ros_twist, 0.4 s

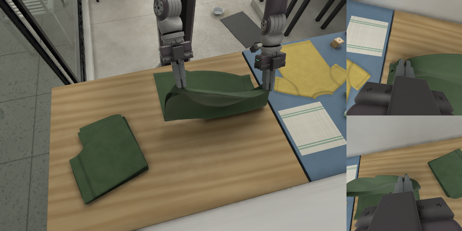R 626 -172 304, 70 2 -72, 3 -100 0, 5. L 638 178 187, 59 -2 -80, -2 -100 0, 5. Base. Camera 996 -284 841, -44 10 -89, 24 97 -1

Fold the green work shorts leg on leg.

right_twist: {linear: {x: 0.000, y: 0.000, z: 0.000}, angular: {x: 0.00, y: 0.00, z: 0.00}}
right_gripper: {position: 0.007}
left_twist: {linear: {x: 0.001, y: 0.000, z: 0.000}, angular: {x: 0.00, y: 0.00, z: 0.00}}
left_gripper: {position: 0.004}
cmd_vel: {linear: {x: 0.000, y: 0.000}, angular: {z: 0.000}}
